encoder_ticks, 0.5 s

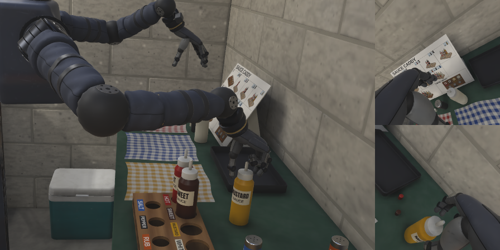R joints 48 75 -54 102 -116 53 -154, 546 -408 150, -1 0 -100, 100 6 -1, 60, tips 15 9 124, 24 84 125, 6 85 126, -10 40 66, -21 39 59. L joints 78 37 -60 106 53 -97 57, 577 144 318, 0 0 -100, -100 0 0, 96, tips 15 12 123, 21 -106 124, 4 -106 125, -13 -107 122, -28 -104 102. Torso joints 788. Base. Camera 33 -1267 605, 35 88 -33, 94 -34 9
2589,2899,1431,3209,724,2648,297,60,15,9,124,24,84,125,6,85,126,-10,40,66,-21,39,59,2940,2465,1371,3255,2657,946,2694,96,15,12,123,21,-106,124,4,-106,125,-13,-107,122,-28,-104,102,788,0,0,2048

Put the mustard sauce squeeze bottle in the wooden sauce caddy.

2581,2896,1427,3205,715,2636,302,54,15,14,124,24,79,125,6,80,126,-10,40,66,-21,39,59,2940,2465,1371,3255,2657,946,2694,96,15,12,123,21,-106,124,4,-106,125,-13,-107,122,-28,-104,102,788,0,0,2048
